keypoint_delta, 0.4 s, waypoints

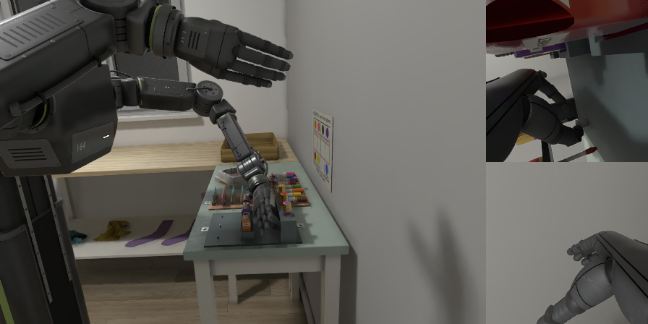R 28 -37 454, 74 20 64, 58 29 -76, 81, tips 13 -10 103, 18 89 104, 3 90 105, -11 90 102, -24 88 86. L 77 376 720, 69 60 -40, 50 0 86, 57, tips 12 -23 105, 12 -56 105, 3 -129 86, -15 -122 82, -32 -103 71. Base. Camera 398, -2 27 96, 100 6 0

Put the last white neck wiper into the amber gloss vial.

R500500500500500500500500500 L511513503509490497501490491t501503500i500500500m500500500r500500500l500500501 B500500500
